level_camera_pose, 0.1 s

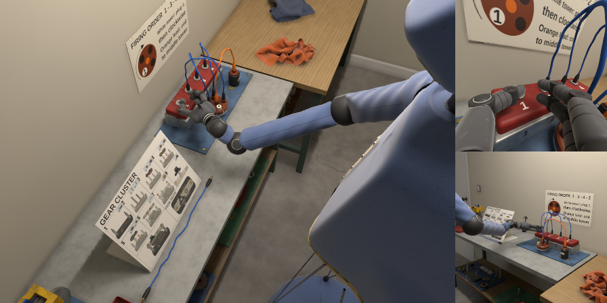R -183 1217 1191, -53 21 82, 81 -15 56, 22, tips 0 -23 177, 15 21 178, -15 21 178. Base. Camera 2148, -1 80 60, 100 1 0
R454804548447521582581485556022t500500500i500500500m500500500 B500500500

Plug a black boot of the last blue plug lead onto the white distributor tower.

R456805539431528567564480574022
